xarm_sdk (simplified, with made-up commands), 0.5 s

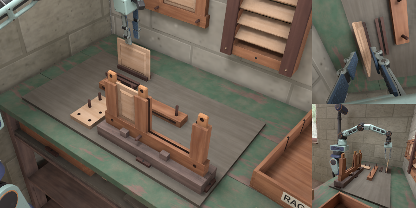R 695 -242 196, 11 -3 -99, -94 31 -12, 37. Base. Camera -476 -742 878, 74 25 -62, 33 -94 2
arm.set_servo_cartesian([694.6, -242.2, 196.4, -173.2, 0.2, -108.3])
arm.set_gripper_position(225)
base.move(0.0, 0.0, 0.0)

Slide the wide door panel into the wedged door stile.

arm.set_servo_cartesian([706.8, -237.0, 192.1, -172.0, 0.2, -108.3])
arm.set_gripper_position(229)
base.move(-0.1, 0.0, 0.0)
